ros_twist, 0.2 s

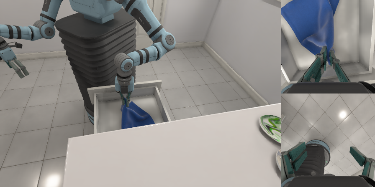R 455 -212 736, 0 0 -100, 0 -100 0, 120. L 262 379 694, 6 4 -100, 58 -82 0, 8. Camera 631 682 1270, -59 -35 -73, -54 84 4

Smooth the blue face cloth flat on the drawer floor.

right_twist: {linear: {x: 0.000, y: 0.000, z: 0.000}, angular: {x: 0.00, y: 0.00, z: 0.00}}
right_gripper: {position: 0.120}
left_twist: {linear: {x: -0.034, y: 0.049, z: -0.059}, angular: {x: -0.07, y: 0.09, z: 0.12}}
left_gripper: {position: 0.007}
